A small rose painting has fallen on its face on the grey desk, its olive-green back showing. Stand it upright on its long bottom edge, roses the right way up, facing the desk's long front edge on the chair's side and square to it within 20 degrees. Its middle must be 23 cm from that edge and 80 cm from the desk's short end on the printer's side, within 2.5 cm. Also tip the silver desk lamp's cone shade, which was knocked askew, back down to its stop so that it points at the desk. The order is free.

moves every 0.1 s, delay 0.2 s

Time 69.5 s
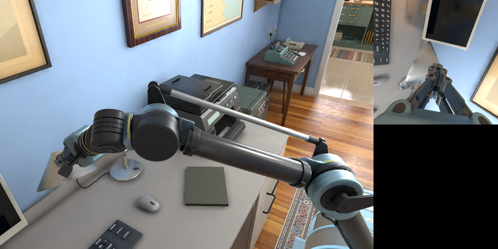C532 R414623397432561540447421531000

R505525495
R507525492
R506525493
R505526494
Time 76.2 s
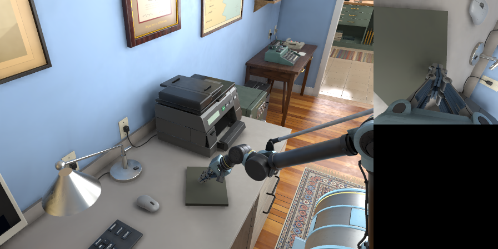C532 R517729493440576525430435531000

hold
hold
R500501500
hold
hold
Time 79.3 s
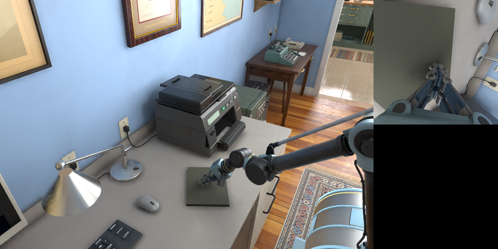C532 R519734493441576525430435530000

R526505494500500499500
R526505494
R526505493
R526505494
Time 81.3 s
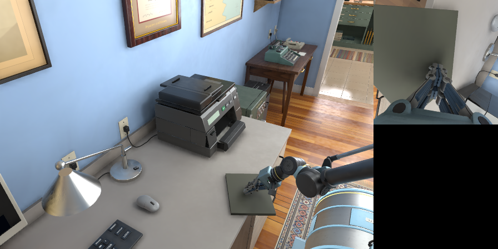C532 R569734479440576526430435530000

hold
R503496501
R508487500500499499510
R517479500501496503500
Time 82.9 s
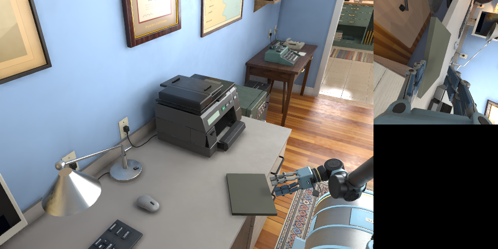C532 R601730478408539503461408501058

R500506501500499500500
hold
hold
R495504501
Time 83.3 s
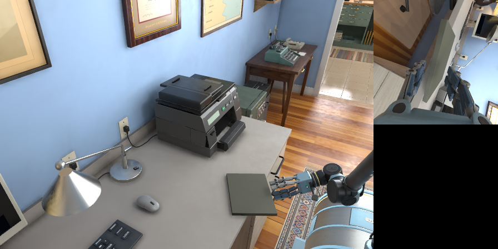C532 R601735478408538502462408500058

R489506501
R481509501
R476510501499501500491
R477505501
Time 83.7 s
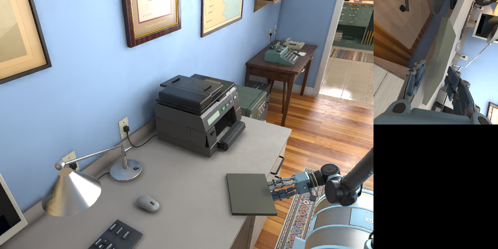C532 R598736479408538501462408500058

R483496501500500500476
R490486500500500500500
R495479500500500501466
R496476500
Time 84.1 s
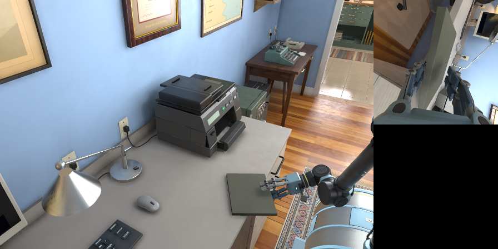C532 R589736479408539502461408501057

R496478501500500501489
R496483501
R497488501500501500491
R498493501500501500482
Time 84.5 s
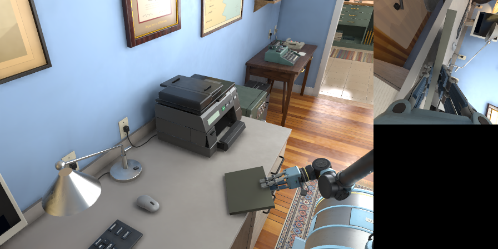C532 R587727479408538501462408501018

R500496501
R500496502
R500495501
R500497500
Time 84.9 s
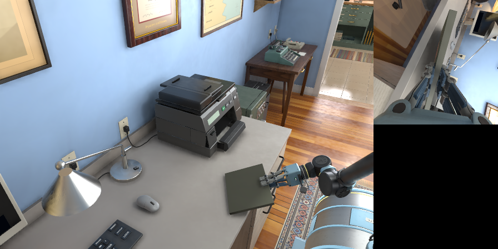C532 R587723479408539502461408501013

R501499500500500501500
hold
hold
R495496501499501499500
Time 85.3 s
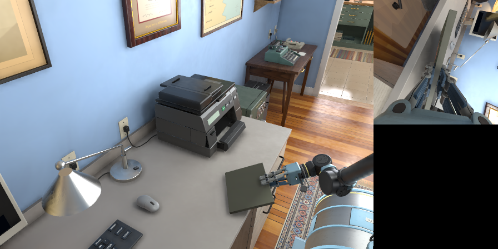C532 R587722479408539502461408501013

R488490501498502496500
R479482501497503491500
R472476501496505488500
R466470500496506487500
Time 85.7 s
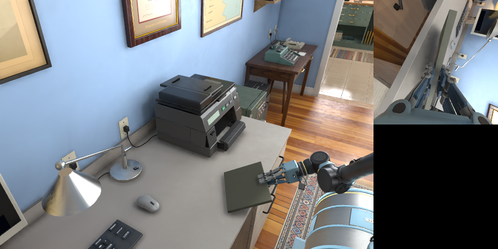C532 R583719479410543503457410504013

R464467500496507486500
R463466501496507486500
R463466500496507486500
R463470500495507486500
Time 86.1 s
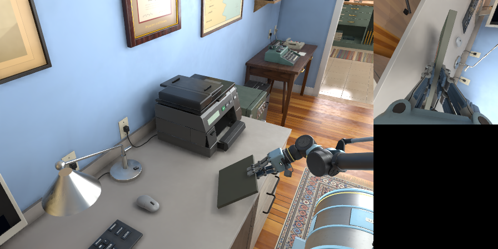C532 R569707479423563507438423514013

R463474501495507485500
R462480501495506485500
R462485501495506486500
R463491501495506486500
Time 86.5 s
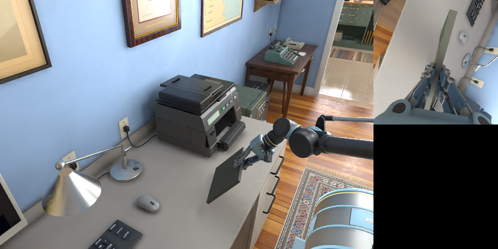C532 R553695479441580509424440525013

R463495501495506485500
R462500501495506485500
R462503501495506486500
R463505501495506486500
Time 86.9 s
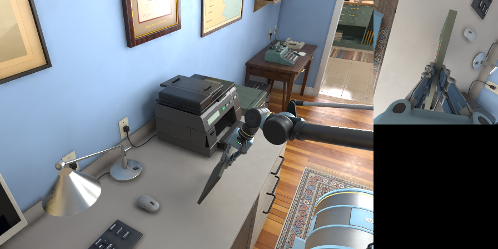C532 R537692479462592508415462536013

R463505501495506485500
R464506501495506485500
R467506501496506486500
R475504501497505490500
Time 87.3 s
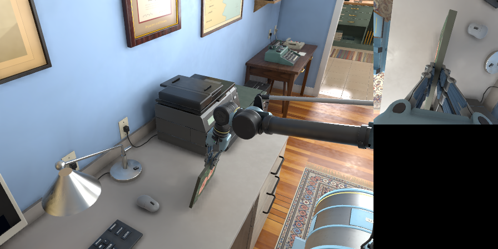C532 R522694479484599503413484546013

R483503501498503494500
R492502500498501497500
R498501501
R501500501500500500500
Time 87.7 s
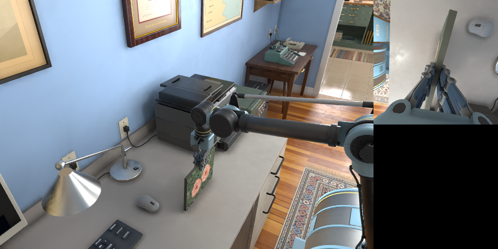C532 R512695479498600500414498552013

hold
hold
R501502501
R501504501500500499500
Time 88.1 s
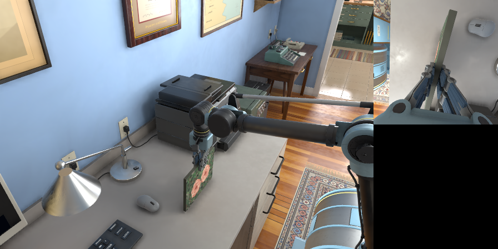C532 R512695479499600500414499552013

R500506501
R500506501
R501506501
R501500501
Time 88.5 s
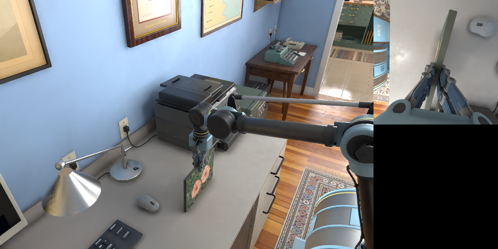C532 R512697479500600500414500552013

hold
hold
hold
hold
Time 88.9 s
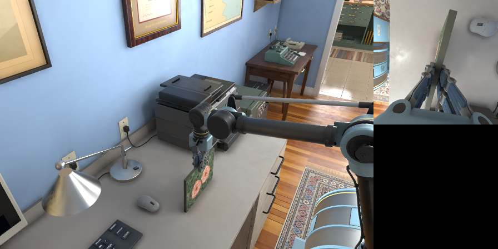C532 R512697479500600500414500552013

hold
R500501501500500500510
R500501501500500500508
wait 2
R501501501500500500513
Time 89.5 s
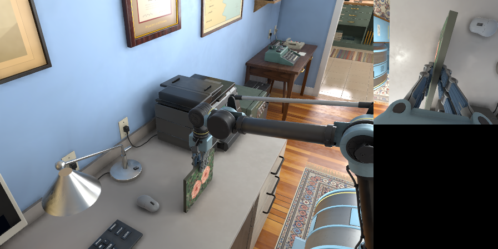C532 R512697479500600500414500552024

hold
hold
hold
R500500501499500500524
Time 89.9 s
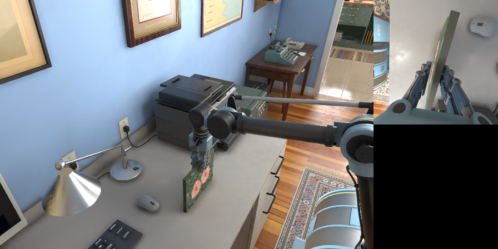C532 R512697479500600500414500552035

R500495501
R501489501500500500534
R501477500
R501467500501500501525
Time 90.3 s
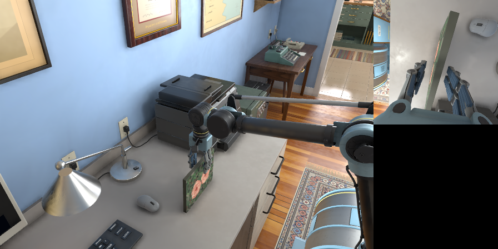C532 R512696479500600499414500552058

R504460499502500504500
R508459496504501508514
R512467494507501512500
R513477493509501514508
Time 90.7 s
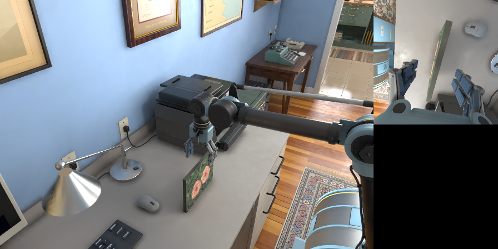C532 R513681478496600502414496552097

R514483492510501515500
R514485492510501515507
R514486492509501514500
R513488493508501513503
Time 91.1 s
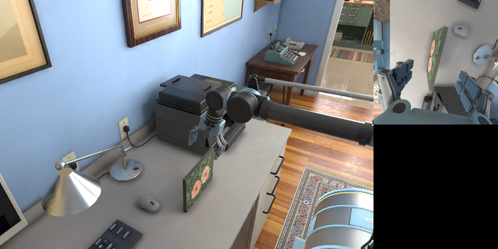C532 R518671475477596514418473551113

R510491495506501510500
R507494497505500507500
R503497499
hold
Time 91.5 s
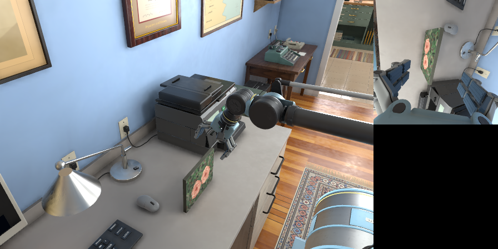C532 R522667472463590523424456549120

hold
hold
hold
hold
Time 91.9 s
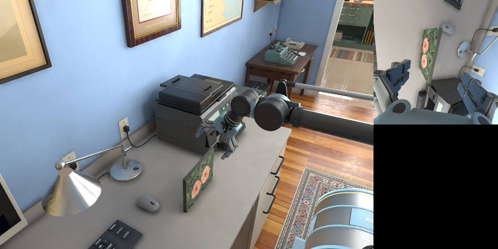C532 R523666472461588525426453548120

hold
hold
hold
hold
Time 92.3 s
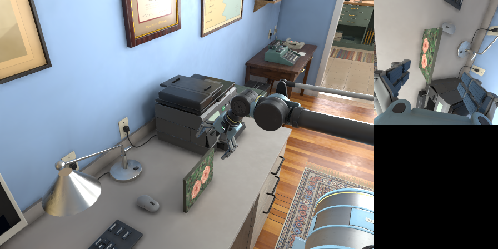C532 R523666472461588525425453548120

hold
hold
hold
hold
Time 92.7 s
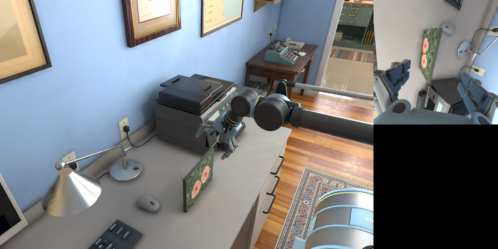C532 R523666472461588525425453548120

done
